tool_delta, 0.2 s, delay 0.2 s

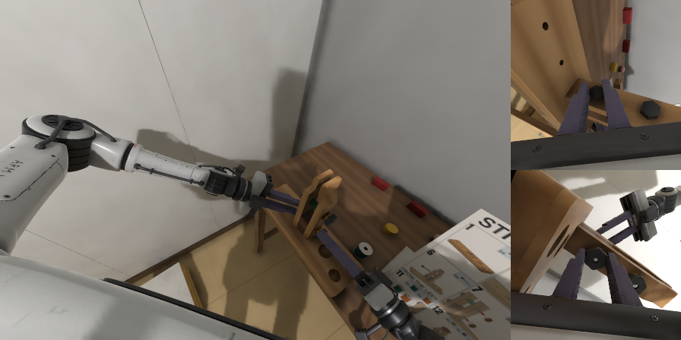R 189 479 194, -52 2 85, -39 -89 -22, 34. L 127 478 287, 90 44 -4, 43 -87 25, 22. Base. Head 15 47. Camera 561, 0 73 68, 100 0 0

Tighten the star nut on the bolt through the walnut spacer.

R499501500499500503515 L500500500500500500478 B500500500 E500500
